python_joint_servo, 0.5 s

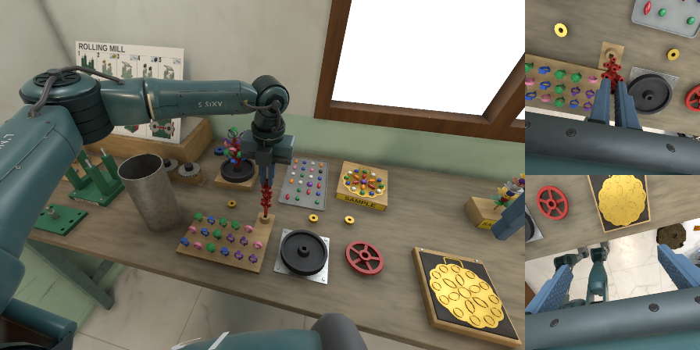R joints -26 123 34 117 -62 80 -138, 377 -299 285, 0 0 -100, 0 -100 0, 110. L joints 94 29 -98 86 -86 85 -122, 513 125 166, 0 0 -100, 2 -100 0, 8. Torso joints 460. Base. Head 16 41. Camera 110 23 546, 72 20 -66, 27 -96 0
right.servo_j([-0.458, 2.144, 0.592, 2.049, -1.089, 1.395, -2.411])
right.gripper.move(0.110)
left.servo_j([1.638, 0.506, -1.705, 1.496, -1.508, 1.476, -2.135])
left.gripper.move(0.008)
torso.move(0.460)
base.move(0.000, 0.000, 0.000)
head.move(0.276, 0.721)

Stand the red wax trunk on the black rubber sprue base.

right.servo_j([-0.457, 2.144, 0.593, 2.048, -1.088, 1.395, -2.411])
left.servo_j([1.675, 0.360, -1.661, 1.612, -1.478, 1.517, -1.874])
left.gripper.move(0.007)
